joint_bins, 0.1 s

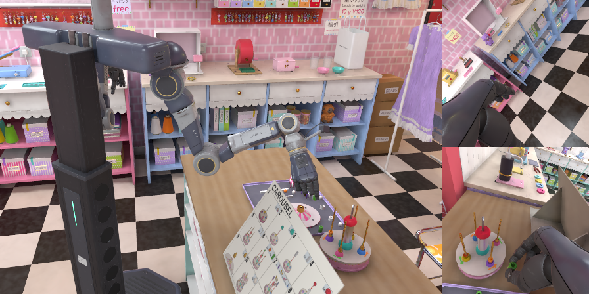R joints 57 28 4 86 -37 -92 87, 228 -681 187, 20 -30 -93, -86 -51 -2, 2, tips 15 34 125, 16 58 126, 7 43 68, -10 41 61, -21 41 55. L joints 21 27 11 122 1 -113 -9, 410 369 289, 0 0 -100, -92 -39 1, 96, tips 15 12 123, 21 -106 124, 4 -106 125, -13 -107 122, -28 -104 102. Torso joints 687. Base. Camera -823 -962 858, 77 47 -44, 53 -85 3

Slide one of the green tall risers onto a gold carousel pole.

133 142 131 111 128 132 126 0 128 128 128 128 128 128 128 128 128 128 128 128 128 128 128 128 128 128 128 128 128 128 255 128 128 128 128 128 128 128 128 128 128 128 128 128 128 128 128 128 128 128
